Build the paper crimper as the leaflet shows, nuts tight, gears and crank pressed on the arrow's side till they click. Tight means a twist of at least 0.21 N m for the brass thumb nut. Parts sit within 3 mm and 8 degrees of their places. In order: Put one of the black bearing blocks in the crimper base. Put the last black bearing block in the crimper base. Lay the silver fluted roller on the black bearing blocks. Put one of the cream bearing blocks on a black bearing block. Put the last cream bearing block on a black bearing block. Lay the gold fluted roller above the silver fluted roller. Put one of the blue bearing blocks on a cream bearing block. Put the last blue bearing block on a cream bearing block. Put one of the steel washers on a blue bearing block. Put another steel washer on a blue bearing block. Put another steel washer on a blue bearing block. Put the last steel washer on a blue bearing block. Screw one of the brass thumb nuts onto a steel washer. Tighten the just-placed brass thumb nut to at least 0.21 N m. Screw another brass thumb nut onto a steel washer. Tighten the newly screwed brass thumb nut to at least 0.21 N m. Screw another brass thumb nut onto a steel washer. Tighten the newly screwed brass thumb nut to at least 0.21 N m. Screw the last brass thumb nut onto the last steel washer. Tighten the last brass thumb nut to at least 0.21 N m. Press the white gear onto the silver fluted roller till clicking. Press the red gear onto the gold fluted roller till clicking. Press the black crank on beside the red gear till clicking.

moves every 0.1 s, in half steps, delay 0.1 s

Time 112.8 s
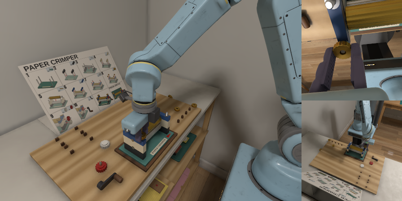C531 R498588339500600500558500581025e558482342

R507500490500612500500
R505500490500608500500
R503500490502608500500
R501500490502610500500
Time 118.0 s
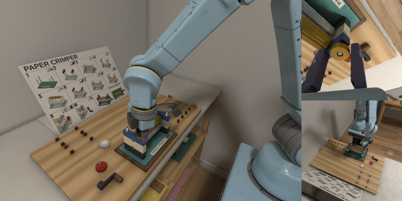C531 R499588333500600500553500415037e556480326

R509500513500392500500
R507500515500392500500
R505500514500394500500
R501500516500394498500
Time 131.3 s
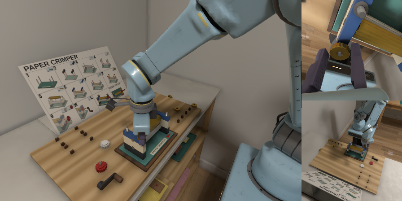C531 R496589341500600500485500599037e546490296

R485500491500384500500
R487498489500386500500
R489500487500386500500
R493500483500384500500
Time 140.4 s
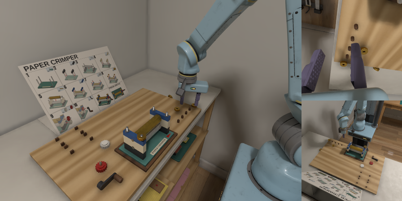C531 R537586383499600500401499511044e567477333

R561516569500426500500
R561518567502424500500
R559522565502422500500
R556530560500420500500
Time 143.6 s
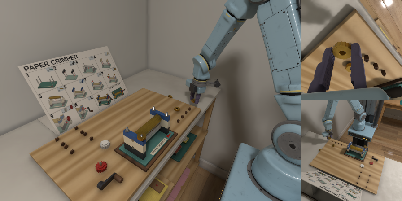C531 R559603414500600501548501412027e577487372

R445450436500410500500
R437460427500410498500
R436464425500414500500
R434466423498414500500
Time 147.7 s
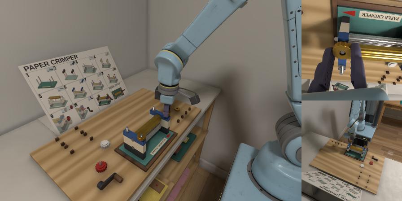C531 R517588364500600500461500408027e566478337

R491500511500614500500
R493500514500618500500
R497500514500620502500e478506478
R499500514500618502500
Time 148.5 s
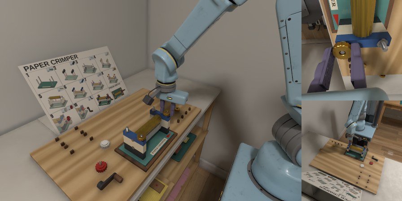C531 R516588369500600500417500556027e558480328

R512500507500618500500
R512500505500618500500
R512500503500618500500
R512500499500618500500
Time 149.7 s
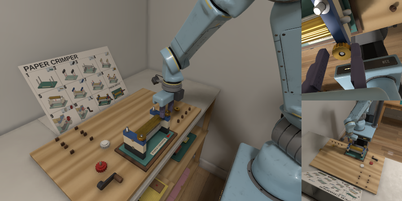C531 R521588370500600500567500575037e550484315

R493500510500420500500
R487500507500396500500
R484500505500382500500
R482498499500382500500
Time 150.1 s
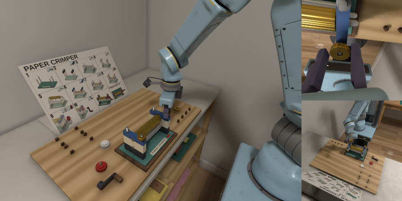C531 R519588371500600500516500599037e553482321

R483498493500382500500
R485500491500382500500
R487500489500382500500
R489500485500382500500
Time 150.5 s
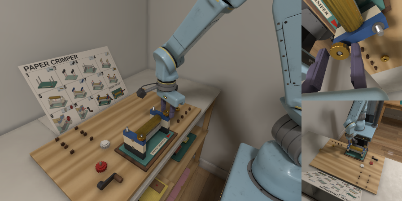C531 R516588370500600500434500575037e556480328

R493500483500380500500
R497500484500382500500
R503500482500380500500
R505500482500382500500
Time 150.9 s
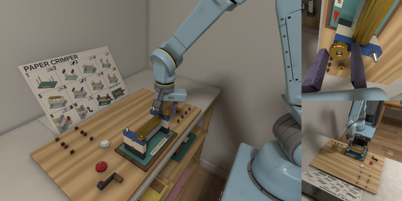C531 R514588367500600500400500495037e560479332

R509500485500382500500
R511500489500386500500
R513500491500388500500
R515500493500388500500
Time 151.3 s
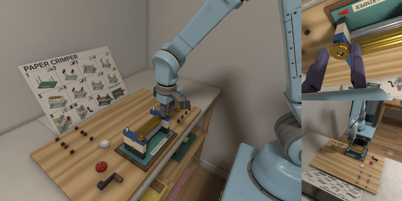C531 R516588364500600500439500421037e564478336

R516500497500390500500
R518500499500390500500
R516500503500392502500
R514500507500394502500
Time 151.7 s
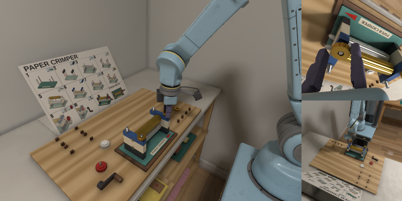C531 R519588363500600500518500402037e569477339

R513500509502396500500
R511500511502398500500
R507500513500398500500
R505500514500398500500e509502517
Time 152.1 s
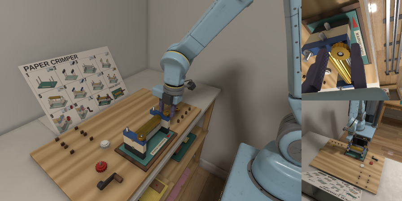C531 R522588365500600501582501443037e572477343

R503500514500398500500e507504517
R501500514500396500500
R497500518500394500500
R493500514500398500494
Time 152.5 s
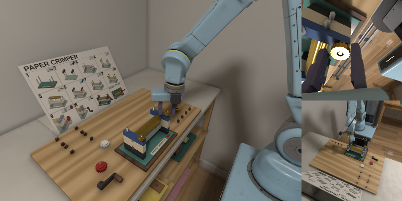C531 R523588368500600500599500517037e574477347

R489500507500416500500
R490500501500440500465
R494500500500470500500
hold
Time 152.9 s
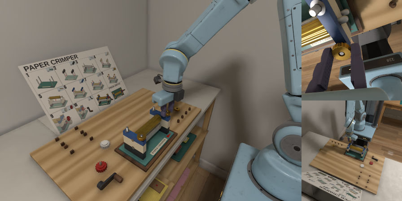C531 R521588370500600500569500572027e575479352

hold
hold
hold
R502500498500526500500
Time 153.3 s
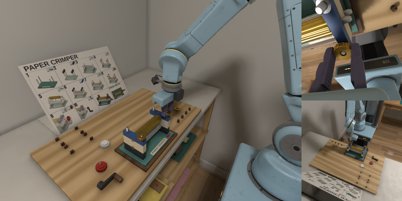C531 R520588370500600500567500574025e575479353

R504500496500556500500
R505500492500584500500
R505500490498602500500
R503500488498608500500
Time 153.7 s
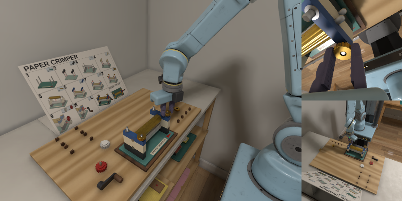C531 R521588369500600501589500545025e574478350

R501500488500606500500
R497500490500606500500
R495500490500604500500
R493500491500604500500
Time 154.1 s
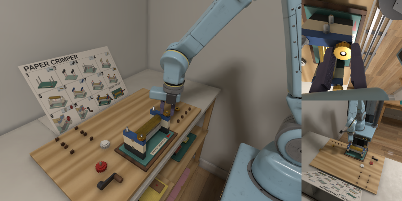C531 R521588366500600500594500467025e572477345

R491500491500608500500
R488500493500608500500
R488500497500606500500
R486500499500610500500
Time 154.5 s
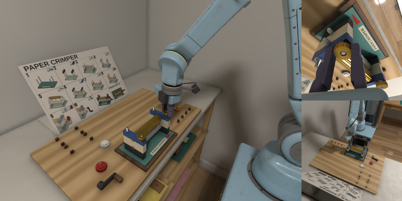C531 R520588364500600500543500410025e569477341

R486500501500612502500
R486500505500612502500
R487500507500614500500
R487500509500616500500
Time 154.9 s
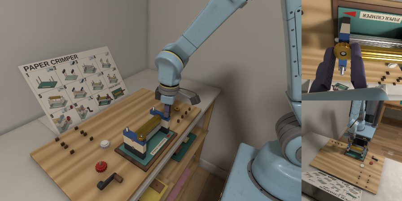C531 R517588364500600500462500408025e566478337

R489500511500616502500
R493500514500616502500
R495500516500616500500
R499500516500618500500e478506478
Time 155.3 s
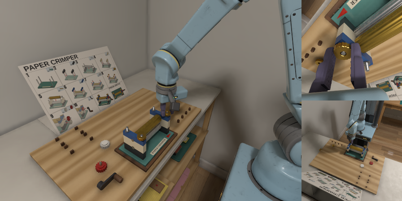C531 R515588366500600500405500469025e562479334

R501500516500616502500e480506476
R505500514500616502500
R507500515500616500500
R509500513500616500500
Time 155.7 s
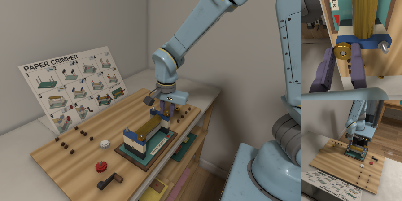C531 R516588368500600500415500553025e558480329

R511500509500618500500
R514500507500616500500
R514500503500618500500
R514500501500618500500
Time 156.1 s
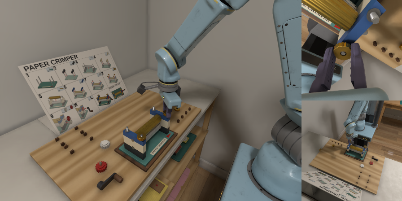C531 R518588370500600500486500599025e554481323

R512500497500616500500
R512500495500610500500
R508500495500592500500
R506500494500570500512
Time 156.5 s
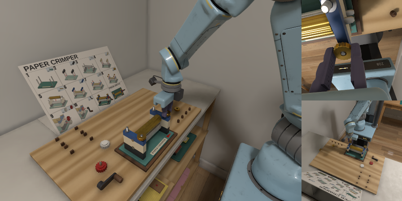C531 R520588369500600500566500575025e549484315

R502500498500536500500
hold
hold
R500502500500492500500
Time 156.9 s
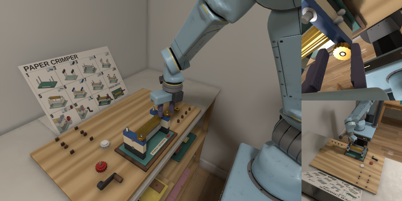C531 R521588369500600500587500550037e547486311

R502500504500470500500
R501500510500442500500
R495500514500414500500
R489500509500394500500
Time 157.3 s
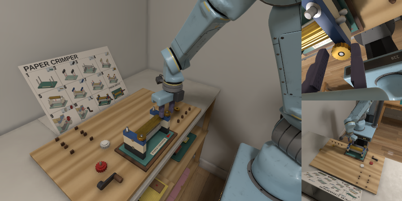C531 R521588370500600500573500568037e549485314

R485500507500386500500
R484500503500384500500
R482500499500382500500
R484498495500382500500
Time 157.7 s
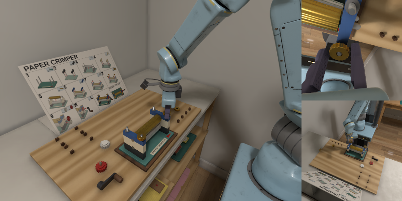C531 R518588371500600500500500600037e553482323

R485500493500386500500
R485500489500384500500
R489500487500384500500
R493500485500384500500
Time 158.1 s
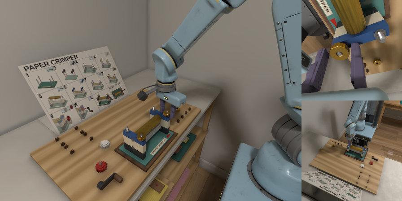C531 R515588370500600500423500564037e557480329

R497500484500382500500
R501500482500382500500
R503500482500384500500
R505500484500384500500
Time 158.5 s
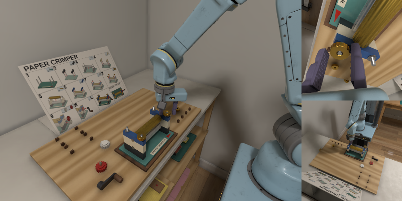C531 R514588366500600500402500482037e560479333

R511500487500384500500
R515500489502386500500
R515500493502386500500
R514500495500390500500
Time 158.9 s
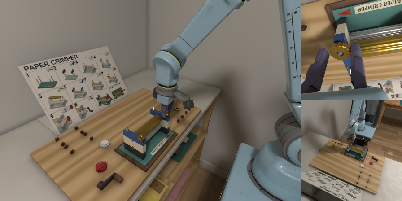C531 R516588364500600500451500413037e565478337

R516500499500390500500
R516500501500394500500
R516500505500396500500
R513500509500394500500
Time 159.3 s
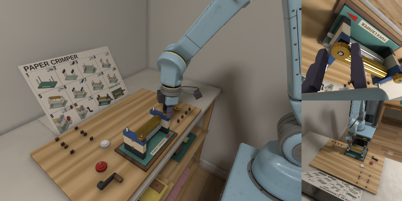C531 R520588363500600500530500405037e569477340

R511498511500394500500
R509500513500394500500
R507500515500396500500
R505500516500394500500
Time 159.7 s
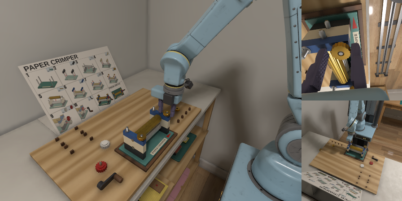C531 R522588365500600500589500455037e572477344

R501500516500392500500e507504519
R497500516500392500500
R493500514500394500494
R491500509500410500500
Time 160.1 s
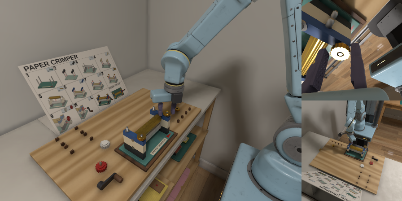C531 R522588369500600500595500532037e574478349

R490500503500434500464
R492500499500464500500
hold
hold
